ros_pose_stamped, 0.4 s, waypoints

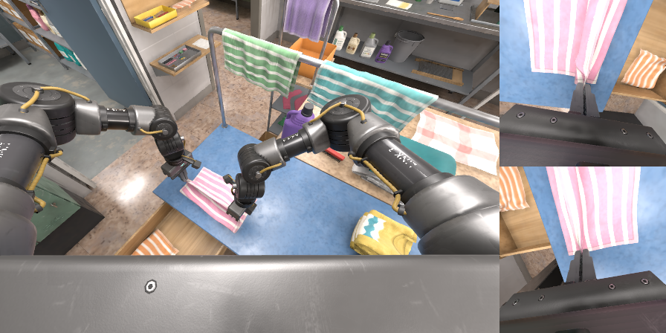R 342 43 944, -6 20 -98, 82 -54 -16, 2. L 489 269 943, -8 5 -100, -83 55 10, 2. Base. Head 0 58. Camera 119 0 1625, 53 0 -85, 0 -100 0
right_pose: {position: {x: 0.3417, y: 0.0427, z: 0.9436}, orientation: {x: -0.878, y: -0.466, z: -0.023, w: 0.103}}
right_gripper: {position: 0.0022}
left_pose: {position: {x: 0.4892, y: 0.2690, z: 0.9433}, orientation: {x: 0.474, y: -0.879, z: -0.042, w: 0.023}}
left_gripper: {position: 0.0018}
base: {forward: 0.0000, left: 0.0000, turn_left: 0.000}
head: {pan: -0.001, tilt: 1.013}

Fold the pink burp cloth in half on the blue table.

right_pose: {position: {x: 0.3662, y: 0.0249, z: 0.9169}, orientation: {x: -0.874, y: -0.460, z: 0.006, w: 0.160}}
right_gripper: {position: 0.0040}
left_pose: {position: {x: 0.5134, y: 0.2523, z: 0.9169}, orientation: {x: 0.474, y: -0.879, z: -0.044, w: 0.023}}
left_gripper: {position: 0.0043}
base: {forward: 0.0000, left: 0.0000, turn_left: -0.001}
head: {pan: 0.000, tilt: 1.013}
